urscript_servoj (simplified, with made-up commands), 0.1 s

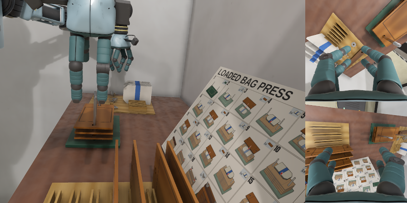R joints 97 69 -87 104 114 -87 -60, 449 -247 265, -4 37 -93, -10 92 38, 107, tips 19 -62 131, 19 61 131, -19 61 131, -19 -61 131. L joints 72 63 -66 108 -99 101 -90, 462 297 202, 3 6 -100, -67 -74 -6, 23, tips 19 19 131, 19 -20 131, -19 -20 131, -19 20 132. Torso joints 740. Base. Camera 517 -639 333, 10 96 -27, 99 -7 10
right: servoj([1.6893, 1.1999, -1.5223, 1.8143, 1.9851, -1.5207, -1.0419])
right: rq_move(11)
right: set_thumb([0.019, -0.062, 0.131])
right: set_index([0.019, 0.061, 0.131])
right: set_middle([-0.019, 0.061, 0.131])
right: set_ring([-0.019, -0.061, 0.131])
left: servoj([1.2578, 1.0956, -1.1554, 1.8842, -1.7323, 1.7622, -1.5715])
left: rq_move(204)
left: set_thumb([0.019, 0.019, 0.131])
left: set_index([0.019, -0.020, 0.131])
left: set_middle([-0.019, -0.020, 0.131])
left: set_ring([-0.019, 0.020, 0.132])
set_torso([0.740])
set_base([0.000, 0.000, 0.0000])

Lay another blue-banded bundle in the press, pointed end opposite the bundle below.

right: set_index([0.019, 0.062, 0.131])
left: servoj([1.2481, 1.1340, -1.1520, 1.7538, -1.7742, 1.7410, -1.5141])
left: rq_move(210)
left: set_thumb([0.019, 0.018, 0.131])
left: set_index([0.019, -0.018, 0.131])
left: set_middle([-0.019, -0.018, 0.130])
left: set_ring([-0.019, 0.018, 0.132])
set_base([0.000, 0.000, 0.0003])
